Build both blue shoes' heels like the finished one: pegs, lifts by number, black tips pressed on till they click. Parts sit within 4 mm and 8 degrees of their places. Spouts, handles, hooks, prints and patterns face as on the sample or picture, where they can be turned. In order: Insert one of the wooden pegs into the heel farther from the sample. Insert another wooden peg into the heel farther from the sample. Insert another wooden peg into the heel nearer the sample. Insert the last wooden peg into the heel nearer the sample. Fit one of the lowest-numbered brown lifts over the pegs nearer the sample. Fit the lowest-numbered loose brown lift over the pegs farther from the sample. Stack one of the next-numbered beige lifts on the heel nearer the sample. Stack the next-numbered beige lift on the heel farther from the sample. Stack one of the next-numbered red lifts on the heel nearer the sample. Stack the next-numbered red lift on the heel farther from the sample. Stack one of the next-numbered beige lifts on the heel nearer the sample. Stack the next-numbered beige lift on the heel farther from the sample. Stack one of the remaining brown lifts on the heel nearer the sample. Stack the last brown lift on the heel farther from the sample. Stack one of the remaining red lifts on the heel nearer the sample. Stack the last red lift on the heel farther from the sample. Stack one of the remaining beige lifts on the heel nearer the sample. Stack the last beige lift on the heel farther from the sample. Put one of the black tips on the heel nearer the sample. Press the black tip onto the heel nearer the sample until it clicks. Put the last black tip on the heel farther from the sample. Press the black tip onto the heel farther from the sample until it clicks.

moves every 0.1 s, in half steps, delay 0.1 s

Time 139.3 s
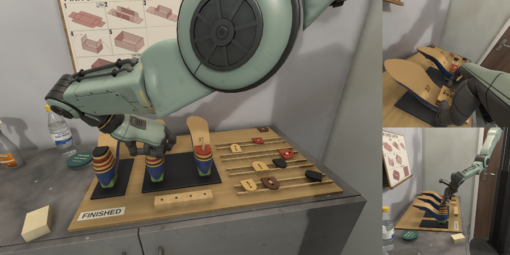C525 R470573367498595531599499512024t522526629i523585631m508554577r486551568e514497301

R510460507t500498500i500502500
R525446514499502502500t499496500i499504500m500499505r500499504
R552454517502504501500t498494506i498507505m500500507r500498507
R578470518504506500500t496491511i497508509m500500507r500497508
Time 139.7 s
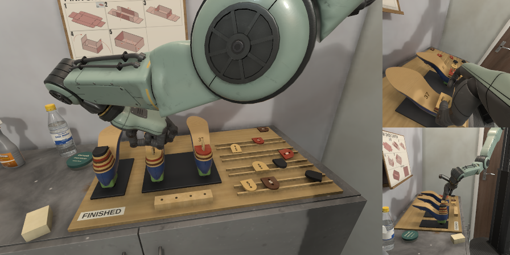C525 R472564368497595531599499512027t522524629i523587631m508553577r486551569e518500301

R592486516507506499500t496495510i498504509m500500507r500499506
R598498512507506499500t499496506i499504506m500499506r500500504
R601504509507508499500t499500502r500500503
R600502507507508499500t499500501
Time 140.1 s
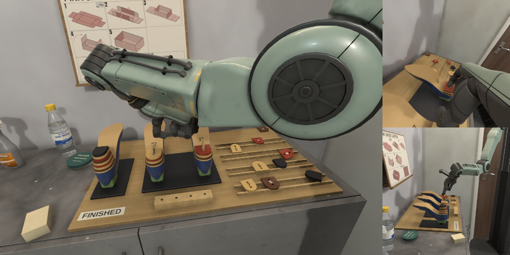C525 R491560372498594534600499508038t518516640i520595641m508553587r486549578e533509297

R599502504504510500500t501500500m500500501
R598504501503512499500
R598504503503514499500
R598504503500514500500
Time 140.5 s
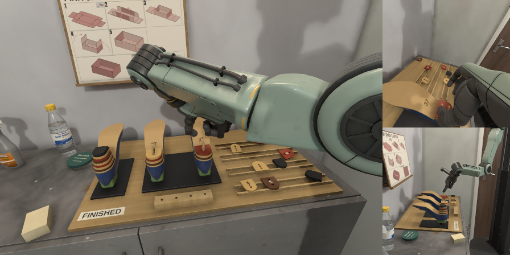C525 R511561373499593537600500502039t519516641i520597642m508552589r486548579e547515291

R597506505500516500500
R596508507500518500500
R595512509498516499500
R592518511499516497500
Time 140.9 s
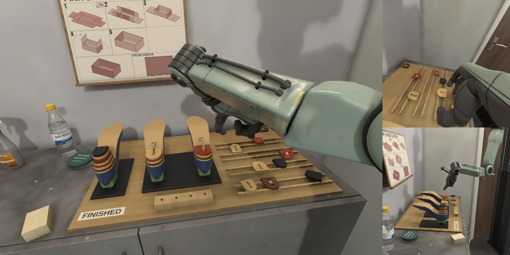C525 R535562374503593537599501488039t520516641i520597642m508552589r486548579e557518287

R576526511501514498500
R558530507503510499500
R533528504503506499500
R514524502
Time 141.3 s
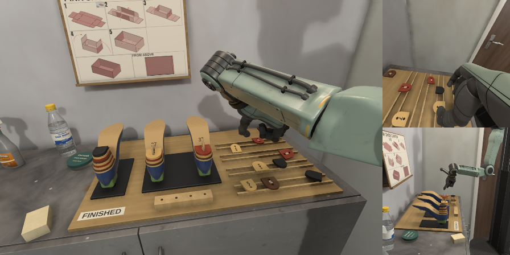C525 R553567376507593536598501479039t520516641i520597642m508552589r486548579e562519284

R504514502
R500504500
hold
hold
